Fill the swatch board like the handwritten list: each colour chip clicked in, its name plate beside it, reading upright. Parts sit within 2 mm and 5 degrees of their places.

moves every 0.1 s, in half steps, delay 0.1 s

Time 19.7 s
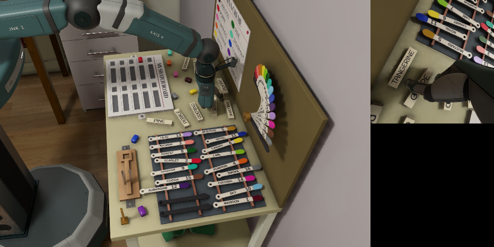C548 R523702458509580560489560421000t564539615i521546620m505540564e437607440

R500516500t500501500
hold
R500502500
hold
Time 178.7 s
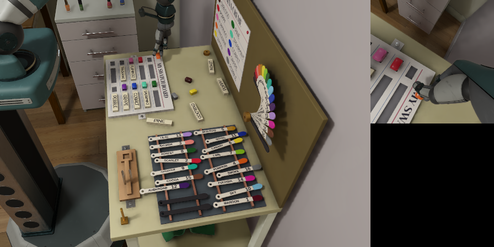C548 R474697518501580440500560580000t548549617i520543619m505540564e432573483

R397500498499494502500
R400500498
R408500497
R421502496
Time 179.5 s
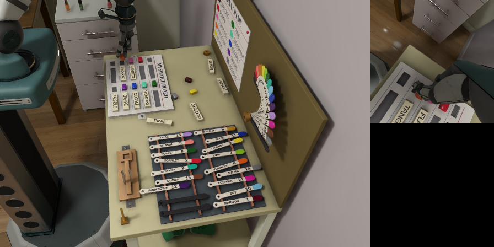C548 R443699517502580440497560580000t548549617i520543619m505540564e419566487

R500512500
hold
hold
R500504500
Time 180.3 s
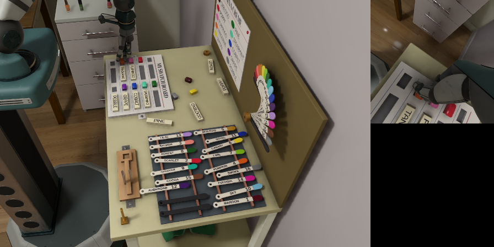C548 R443704517502580440497561580000t548548618i520543619m505540564e420568489

R498506499
hold
R498502499
R498502496
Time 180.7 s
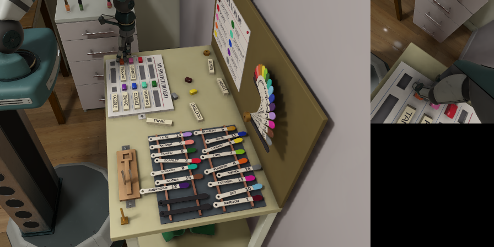C548 R443704517502580440497560580000t549548618i520543619m505540564e421569489

hold
hold
R498504499
hold
hold
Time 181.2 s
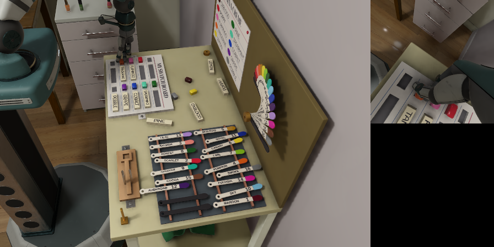C548 R443704517502580440497560580000t549548618i520542619m505540564e421569489

Rt505490502i501504501
R500502497t505489502i501503501
R500502497t505489502i501504501
Rt507488500i501505503
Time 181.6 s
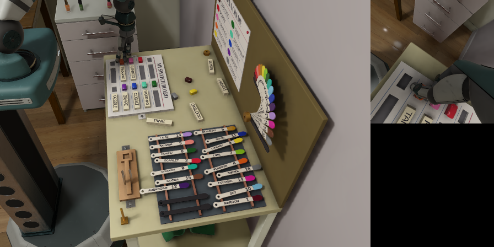C548 R443704517502580440497560580000t553539619i521543618m505540564e421569489

Rt508492499i500505503
Rt508496498i500505503
Rt508500497i500506503
Rt508501496
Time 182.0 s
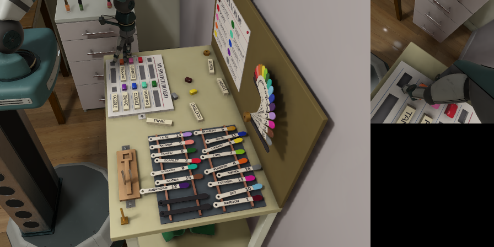C548 R443704517502580440497560580000t561531619i520544619m505540564e421569489

Rt508501496
Rt507501496
Rt507501496
Ri501505502
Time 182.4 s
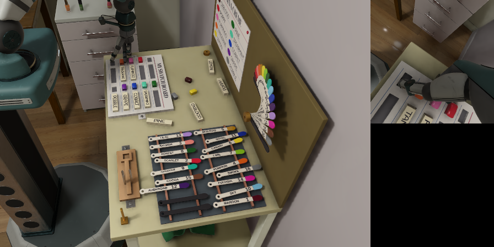C548 R443704517502580440497560580000t572532613i520545619m505540564e421569489

hold
R502500501
R504496501
R503490500i500505502
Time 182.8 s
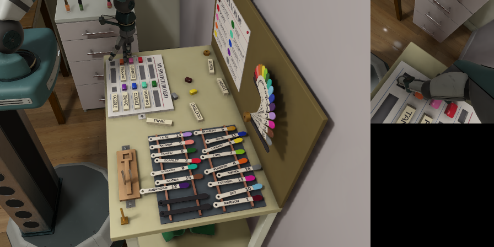C548 R443704517502580440497560580000t576532611i521545619m505540564e421569489

R501482498i500501500
R507476495500504500500t495504502i500497499
R514476488500510500500t491507503i500496499
R531486474500524500500t491508503
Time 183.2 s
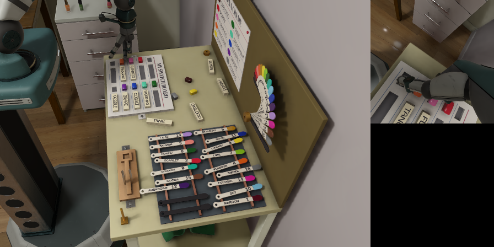C548 R444700516501580440498560580000t573534612i521548621m505540564e421566486

R551494458500538500500t493506501
R570500441500550500500
R584500429500558500500t497502500
R589500423500560500500i500500499
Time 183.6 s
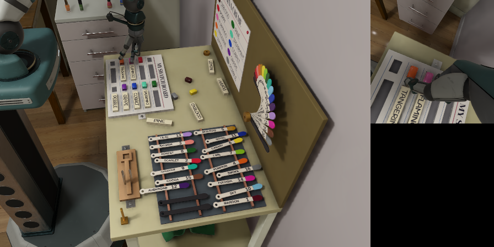C548 R453699508486580441518560578000t565541614i521546620m505540564e426565481

R590500421500562500500
R590500421500562500500
R591500424501560498500
R588500424500558500500
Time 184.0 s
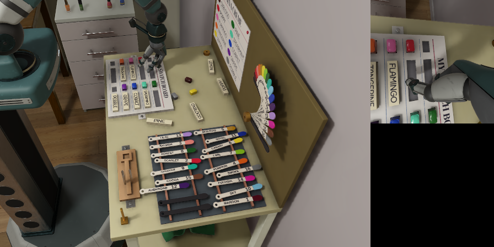C548 R471699492462580453550561562000t563542614i521545619m505540564e438567469

R588500424500554500500
R588500427500542500500
R587500431501530498500
R580500441501516498500
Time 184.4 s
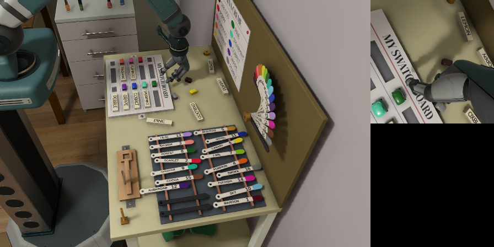C548 R489699477447579471569561538000t563542614i521546619m505540564e447571458

R567500451
R546502468
R529502480
R513502490
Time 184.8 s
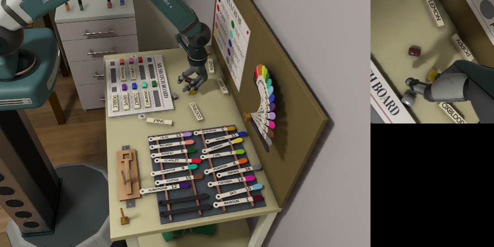C548 R503699467445580475572561533000t563542614i521546619m505540564e453577451

hold
R499500502500500500500
R499500502
hold
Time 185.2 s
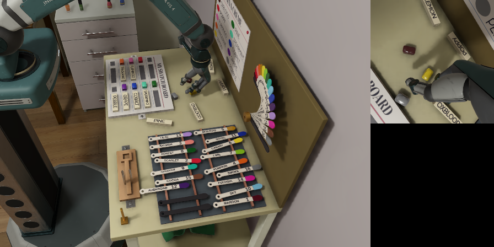C548 R505699465445580475572560533000t563542614i521546619m505540564e454578451

R508502503
R515504510
R524506514500502500500
R530506516
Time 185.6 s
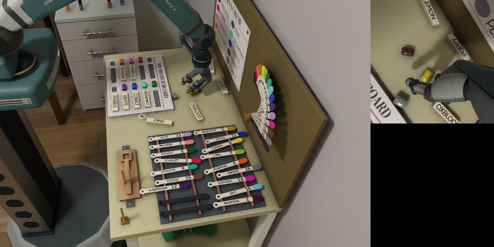C548 R507700466445580475572560533000t563542614i521546619m505540564e454579451

R529504515500502500500
R521506512
R511516506
R504524501
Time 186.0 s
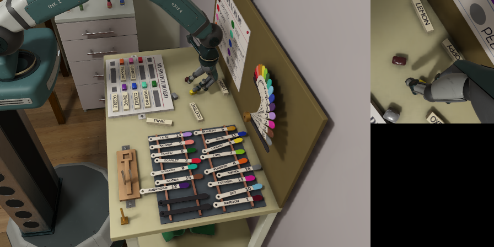C548 R512701469445579475573561532000t563542614i521546619m505540564e457584452

R500522500
R500516500
R500508500
hold
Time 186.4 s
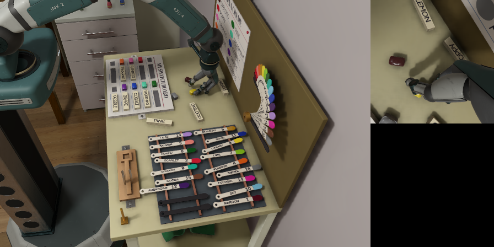C548 R513705470445580476573561532000t563542614i521546619m505540564e458588453

hold
Rt492507501
Rt491509500
Rt491509500
Rt492507500
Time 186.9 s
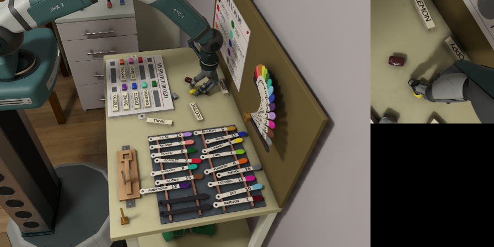C548 R513706470445580476573560532000t555549615i521546619m505540564e458588453

Rt492505500
Rt493503501i499499500
Rt493503501i499497499
Rt493503501
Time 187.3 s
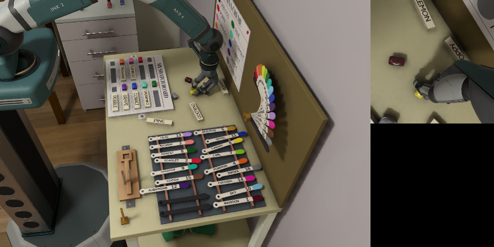C548 R513706470445580476573560532000t550552615i520545619m505540564e458588453

Rt493501501i500498500
Rt493500502i500499500
Rt493499502i500501500
R498502499
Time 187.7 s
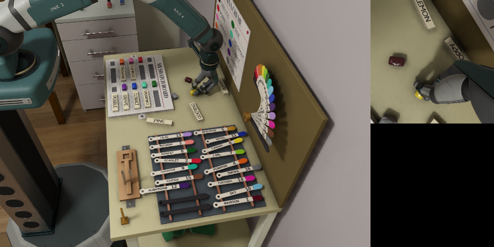C548 R513706470445580476573560532000t548551616i520544619m505540564e458588453

R498500499
R500492500
R500482500
R495468503500494500500
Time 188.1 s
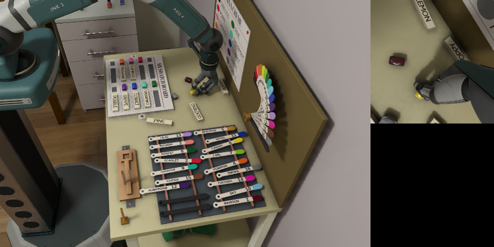C548 R513705470445580476573560532000t548551616i520544619m505540564e457587453

R488460509500484500500
R473464522500464500500
R454476535500446500500
R432488548500432500500
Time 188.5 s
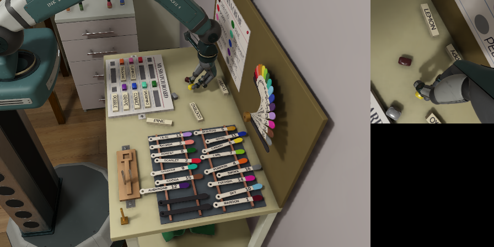C548 R510698471449580469568560542000t548551616i520544619m505540564e455581454

R414496557500426500500
R401500564500424500500
R394500567499426502500
R391500567499428502500
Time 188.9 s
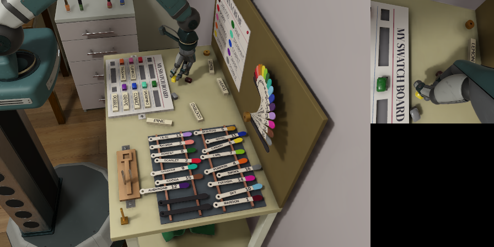C548 R491697484475580445533560573000t548551616i520544619m505540564e443571465

R391500564500434500500
R390500561500450500500
R389500560500468500500
R389500557499484502500
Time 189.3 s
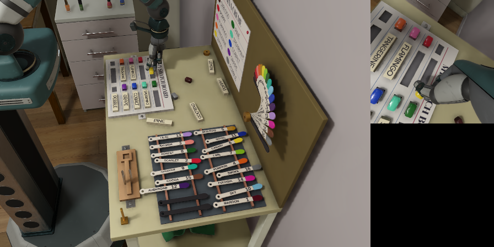C548 R469697497500580440500560580000t548551616i520544619m505540564e431565475

R391500554
R394500551
R399500548
R417500541
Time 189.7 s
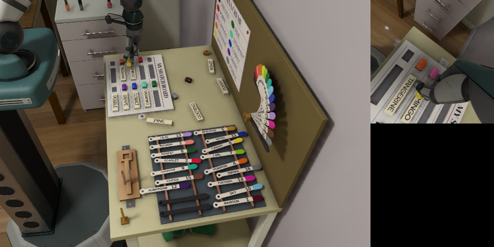C548 R449697507503580440496560580000t548551616i520544619m505540564e422562481

R437502532
R460510519t494503500i500501501
R479520511t494504500
R491524505
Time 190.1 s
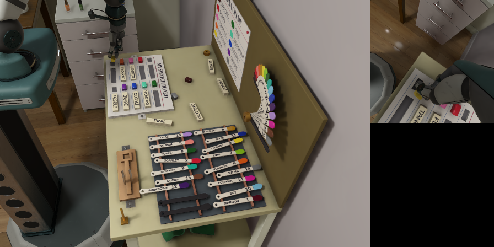C548 R434698515503580440496561579000t545552616i520546620m505540564e415562487

R499520502t495503500
R500512500t496501500
hold
hold
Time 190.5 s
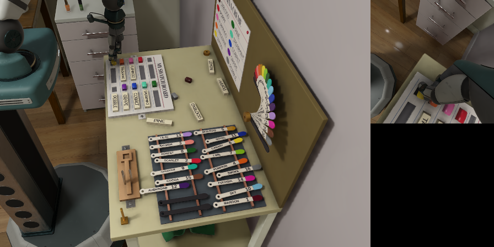C548 R433701515502580439496561579000t539555617i520544619m505540564e415564488

Rt497503498i501503501
Rt502490504
Rt502489504i501504501
Rt501489505i501504502
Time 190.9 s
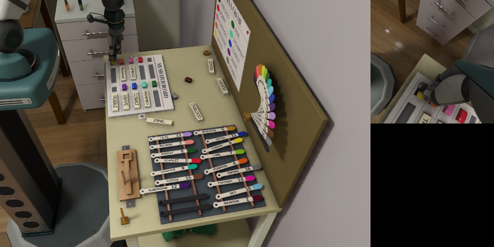C548 R433701515502580439496561579000t540551618i520544619m505540564e415564488

Rt503489503
Rt504493502i500503502
Rt505496500
Rt506498499i500502501
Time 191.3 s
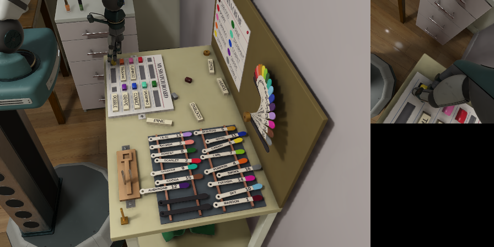C548 R433701515502580439496561579000t543539622i521545619m505540564e415564488

Rt506499499
Rt506499498
Rt506500498
Rt506500498i500502501
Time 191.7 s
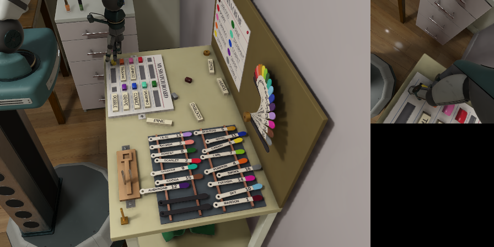C548 R433701515502580439496561580000t551538620i520544619m505540564e415564488

Rt506501498
Rt506501498i500501501
Rt506501498
R501498498t513502494i500502502
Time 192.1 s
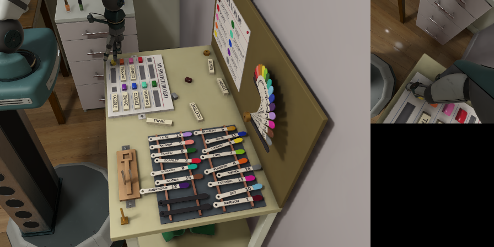C548 R433701515502580440496561580000t558538618i520544619m505540564e415564488

R501490498i500503502
R499484502i500504502
R501484508t499501499i500501500
R503488515t495502501i500499499
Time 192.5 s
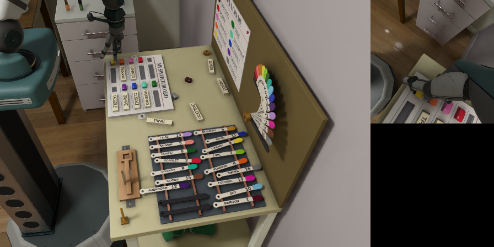C548 R433699515503580440496560580000t571540612i520548621m505540564e414563487

R504488524t494502502i500498499
R503486525t495501502
R504488521t497501501
R503492515
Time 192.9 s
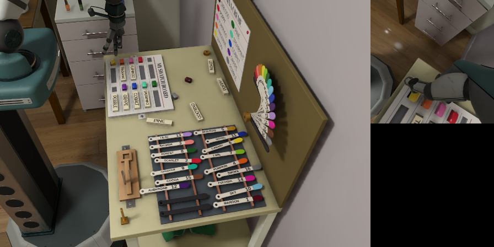C548 R434697520503580440496560580000t564542614i520546620m505540564e414563488

R502496507
R500498503
Rt499500500
hold
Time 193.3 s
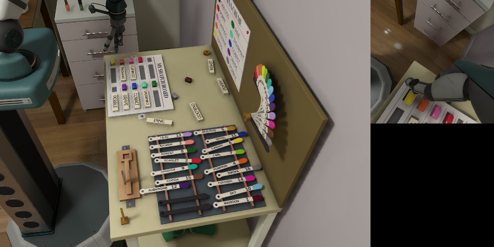C548 R434696522502580440496561580000t563542614i520546620m505540564e413563488

R500502497
R502506491
R502510484
R503514480
R503516480
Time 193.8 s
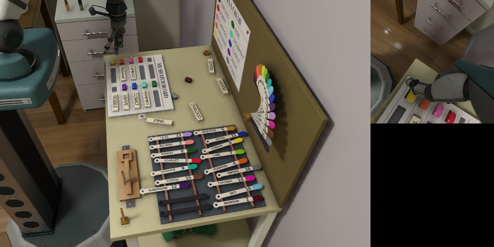C548 R435698519502580440496561580000t562542614i520546620m505540564e414563488

R502514481
R501514486
R501518493
R501522498
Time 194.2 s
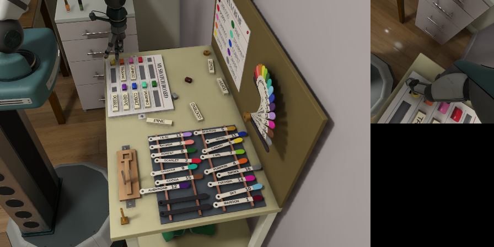C548 R435701516502580440496560580000t562542614i520546620m505540564e416565488

R500518500
R500512500
R497506500
R496502499
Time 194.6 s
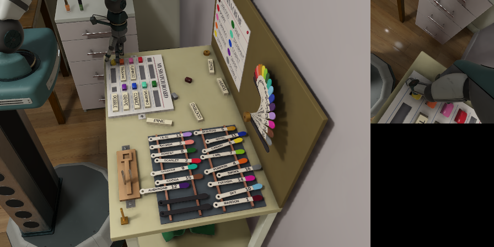C548 R435704516502580439496561579000t562542614i520546620m505540564e417567490

R494500498
R494500498
R494500498
R494500498
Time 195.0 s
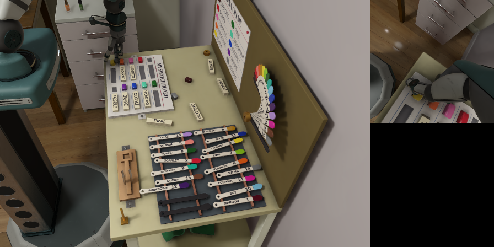C548 R434704516502580440496560580000t562542614i520546620m505540564e416567490

hold
R500498500
R504498501
R507494501i500499499
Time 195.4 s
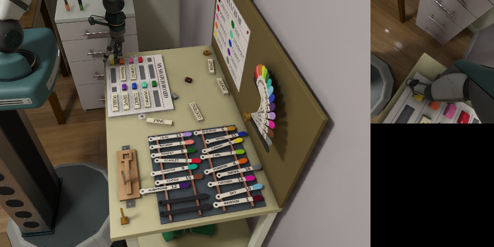C548 R434704516502580440496560580000t562542614i520546620m505540564e416566490

R507486501
R504482501
R500488500
hold
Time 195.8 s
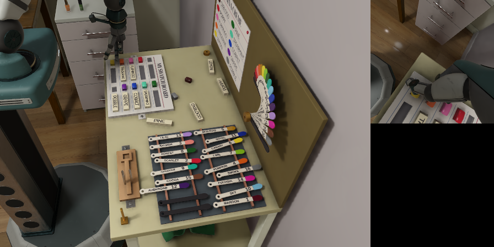C548 R435701516503580440496560580000t562542614i520545619m505540564e416565489

hold
R500492500
R500482500
R506478499
